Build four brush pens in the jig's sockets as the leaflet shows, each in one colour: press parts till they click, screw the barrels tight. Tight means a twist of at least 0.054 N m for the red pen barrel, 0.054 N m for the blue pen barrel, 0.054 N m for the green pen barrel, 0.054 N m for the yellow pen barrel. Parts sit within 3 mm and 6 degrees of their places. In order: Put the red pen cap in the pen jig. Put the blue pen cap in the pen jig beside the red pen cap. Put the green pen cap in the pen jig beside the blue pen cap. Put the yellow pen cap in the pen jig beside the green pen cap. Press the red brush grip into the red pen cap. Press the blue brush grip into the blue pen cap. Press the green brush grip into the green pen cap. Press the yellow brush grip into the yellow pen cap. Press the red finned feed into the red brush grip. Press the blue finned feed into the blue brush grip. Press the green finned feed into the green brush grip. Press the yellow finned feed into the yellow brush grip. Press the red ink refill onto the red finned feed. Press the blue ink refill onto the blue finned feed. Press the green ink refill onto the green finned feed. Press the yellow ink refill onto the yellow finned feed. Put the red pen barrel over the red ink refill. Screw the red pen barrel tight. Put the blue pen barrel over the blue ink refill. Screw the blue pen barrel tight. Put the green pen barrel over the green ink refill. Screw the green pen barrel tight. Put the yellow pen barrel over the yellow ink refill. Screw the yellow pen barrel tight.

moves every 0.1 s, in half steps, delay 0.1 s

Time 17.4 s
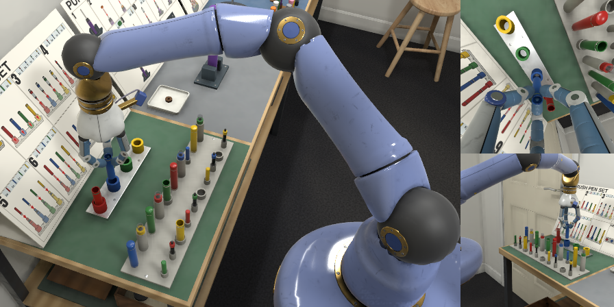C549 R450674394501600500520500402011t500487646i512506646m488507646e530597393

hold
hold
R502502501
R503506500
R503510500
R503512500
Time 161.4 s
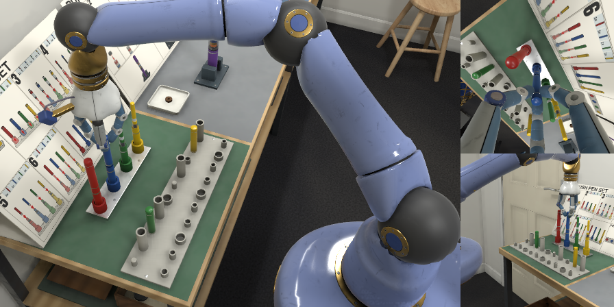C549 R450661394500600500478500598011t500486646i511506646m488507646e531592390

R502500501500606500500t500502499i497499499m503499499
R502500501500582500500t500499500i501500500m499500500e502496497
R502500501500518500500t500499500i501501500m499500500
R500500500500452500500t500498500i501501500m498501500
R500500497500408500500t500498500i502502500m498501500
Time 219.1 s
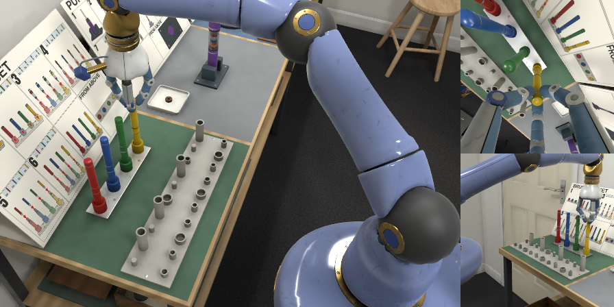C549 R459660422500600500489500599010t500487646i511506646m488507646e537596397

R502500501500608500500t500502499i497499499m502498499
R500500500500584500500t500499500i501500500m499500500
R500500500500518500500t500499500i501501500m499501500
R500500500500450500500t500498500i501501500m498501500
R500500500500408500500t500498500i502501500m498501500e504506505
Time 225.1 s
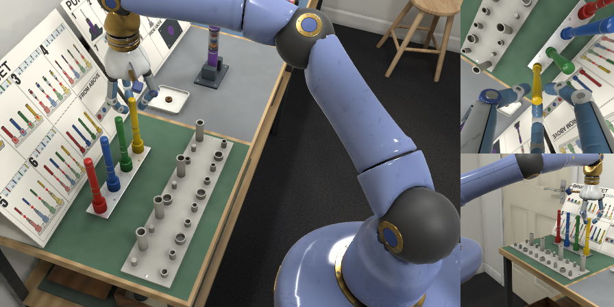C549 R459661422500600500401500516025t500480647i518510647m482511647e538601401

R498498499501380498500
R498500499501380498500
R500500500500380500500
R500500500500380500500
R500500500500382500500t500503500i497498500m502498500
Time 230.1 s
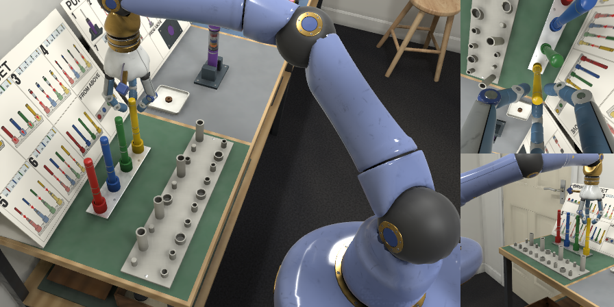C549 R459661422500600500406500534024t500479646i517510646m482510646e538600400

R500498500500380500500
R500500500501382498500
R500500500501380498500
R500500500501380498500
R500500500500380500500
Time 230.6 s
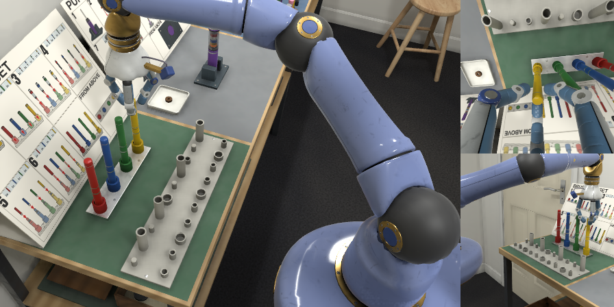C549 R459661422500600500426500433024t500479646i517510646m482510646e538604402

R500500500500380500500
R500498500502388501500t500504500i497498500m503498500
R500500497502402501500
R500500500501434498500t500504500i497498500m503498500
R500500500501468498500t500504500i496498500m504498500
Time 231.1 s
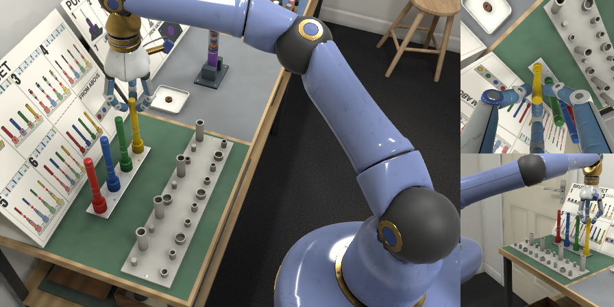C549 R459661422500600500507500400020t500482646i515509646m484509646e539607404

R500498500500492500500t500504500
Rt500504500i496498500m504498500
Rt500501500i499499500m501500500
R500500500500522500500t500503498i495497497m505497497
R500500500500556500500t500506497i491494495m509495495
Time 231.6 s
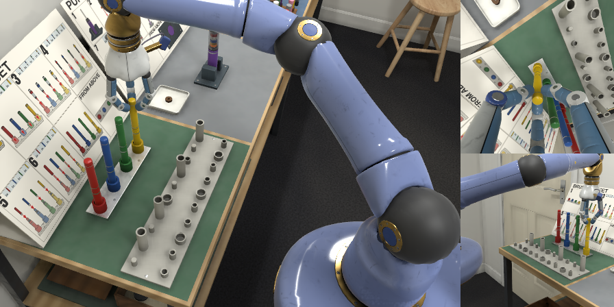C549 R459661422500600500519500402013t500486647i513508647m487508647e538607404

R500502500500588500500t500508496i489494494m511494494
R500502500500606500500i490495494m509494494
R500500500499616502500
R500500500499620502500m508494495
R500500500500622500500
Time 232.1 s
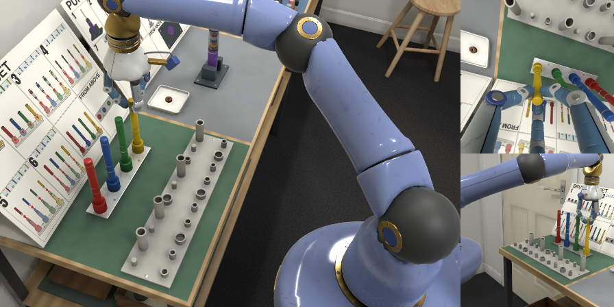C549 R459661422500600500438500422011t500487646i512506646m489507645e538605403

R500500500500620500500i490496495
R500500500499620502500
R502500501499620502500
R502500501499620502500
R500500500500620500500
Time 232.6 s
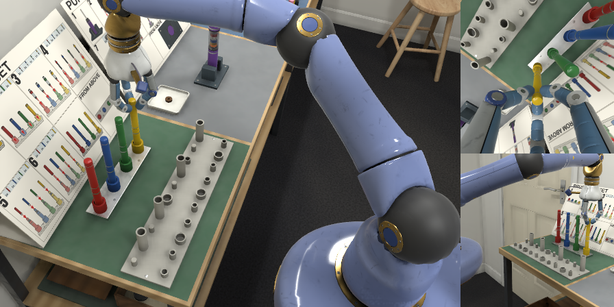C549 R459661422500600500402500518011t500487646i512506646m489507645e538601401

R502500501500622500500
R502500501499620502500
R502500501499620502500
R502502501500620500500
R502502501500614500500m507493496
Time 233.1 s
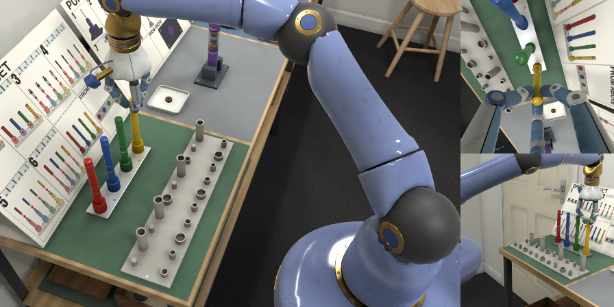C549 R459662422500600500470500595011t500487646i512506646m489507645e537598399

R503500500500604500500
R503500500500590500500t500508496i488498495m506492496
R500502500500578500500
R500502500502564501500i486501495m505490496
R500500500500550500500
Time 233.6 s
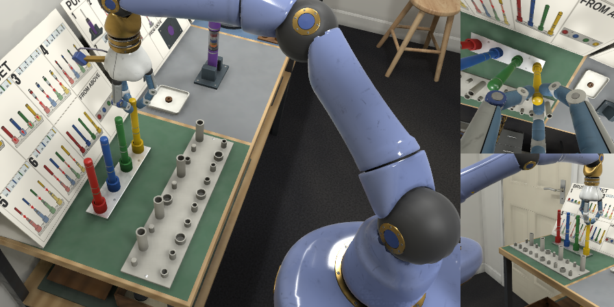C549 R460662422500600500546500589011t500487646i514504646m490509645e537595397

R502500501500534500500
Rm504489496
Ri486502495
hold
Ri487501495m504490496
R500500500500498500500t500503498i494500498m502495498
R500500500500492500500t500499500i500499500m500501500
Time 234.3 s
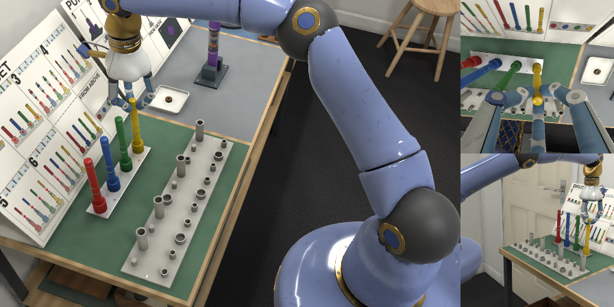C549 R460662422500600500567500574011t500487646i513504646m490508645e537594396

R500500500500486500500i501501500m499501500
R502500501500482500500t500499500i501502500m498501500
R500498500500486500500t500498500i501502500m498501500
R500496500t500497500i502502500m497501500
R500482500t500490500i507506500m491504501
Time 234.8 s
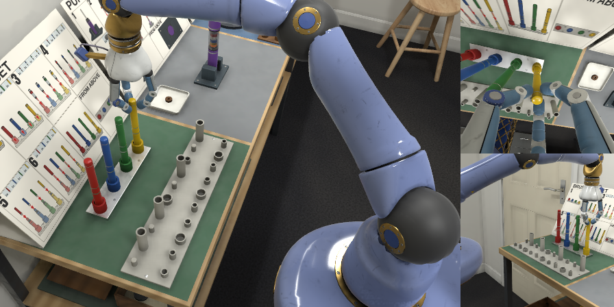C549 R460661422500600500558500581016t500484646i516505646m489510646e537594396

R500462500t500486500i511509500m486506501
R510440497t500483500i514511500m483508500
R522422494t500487500i512509500m486506500
R540420487
R557426480
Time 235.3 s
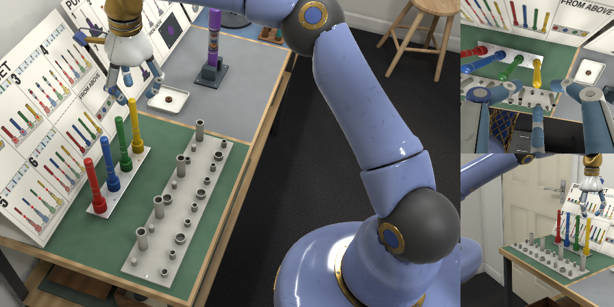C549 R462650421500600500558500582052t500465646i529516646m471517646e539589394

R561438478
R556446482e552450481
R540458487
R524466491
R511478496
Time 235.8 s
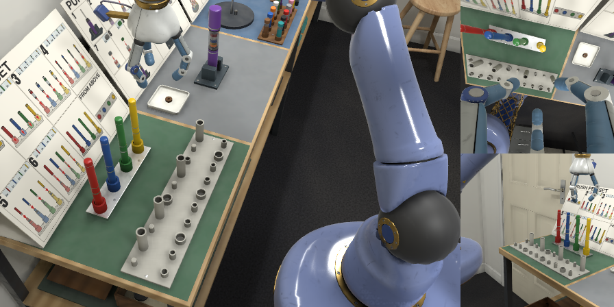C549 R475634417499600501558500582060t500462646i533519646m467519646e552576390

hold
hold
hold
R502500501
hold
hold
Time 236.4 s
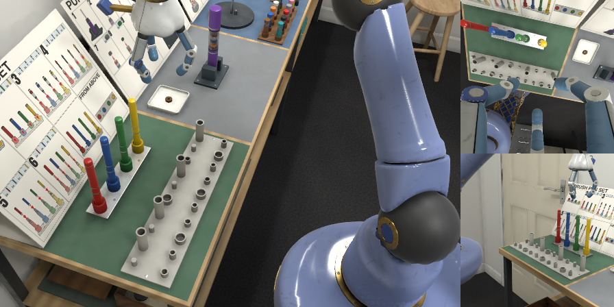C549 R476631416500600500558500582060t500462646i533519646m467519646e553575390

hold
hold
hold
hold
hold
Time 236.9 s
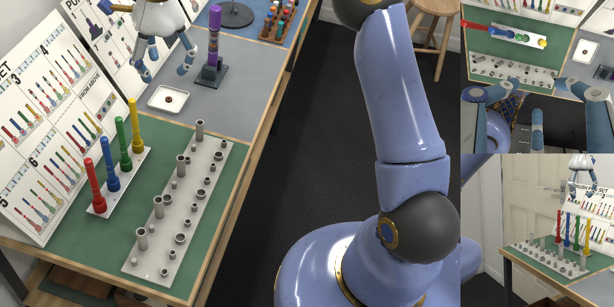C549 R476631417500600500558500582060t500462646i533519646m467519646e553575390

hold
hold
hold
hold
hold
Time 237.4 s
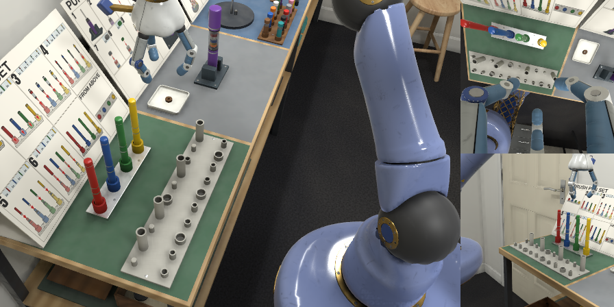C549 R476631417500600500558500582060t500462646i533519646m467519646e553575390

done
